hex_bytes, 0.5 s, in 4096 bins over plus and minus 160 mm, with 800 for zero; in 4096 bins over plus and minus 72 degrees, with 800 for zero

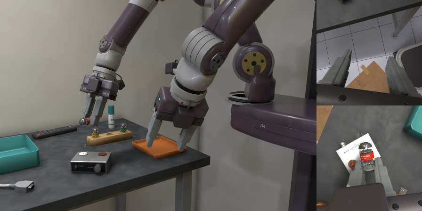R -193 226 841, -26 92 -30, -92 -15 35, 21. L 18 214 627, -28 88 38, 95 21 22, 61. Camera 1160, 0 21 98, 100 -1 0

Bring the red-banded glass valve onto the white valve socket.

8737C97C27E1823865D7CA7757498C85B9BC486830
